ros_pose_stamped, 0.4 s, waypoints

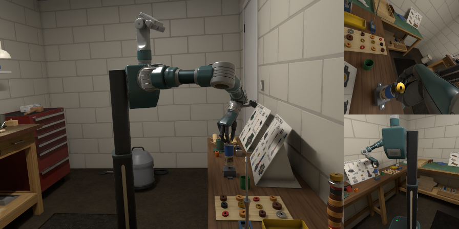R 421 -213 183, 0 1 -100, -87 -49 -1, 22, tips 15 27 124, 24 63 125, 6 66 125, -10 43 56, -22 42 51. Base. Camera -111 -1448 515, 20 97 -14, 98 -21 -5
pose: {position: {x: 0.4208, y: -0.2134, z: 0.1831}, orientation: {x: -0.862, y: 0.507, z: 0.002, w: 0.005}}
gripper: {position: 0.0223}
thumb: {thumb_x: 0.0145, thumb_y: 0.0272, thumb_z: 0.1245}
index: {index_x: 0.0245, index_y: 0.0631, index_z: 0.1251}
middle: {middle_x: 0.0056, middle_y: 0.0659, middle_z: 0.1254}
ring: {ring_x: -0.0102, ring_y: 0.0428, ring_z: 0.0558}
little: {little_x: -0.0219, little_y: 0.0418, little_z: 0.0510}
base: {forward: 0.0000, left: 0.0000, turn_left: 0.000}

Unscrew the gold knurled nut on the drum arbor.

pose: {position: {x: 0.4206, y: -0.2135, z: 0.1833}, orientation: {x: -0.862, y: 0.508, z: 0.002, w: 0.005}}
gripper: {position: 0.0303}
thumb: {thumb_x: 0.0145, thumb_y: 0.0221, thumb_z: 0.1245}
index: {index_x: 0.0244, index_y: 0.0696, index_z: 0.1251}
middle: {middle_x: 0.0057, middle_y: 0.0716, middle_z: 0.1253}
ring: {ring_x: -0.0107, ring_y: 0.0424, ring_z: 0.0562}
little: {little_x: -0.0213, little_y: 0.0411, little_z: 0.0513}
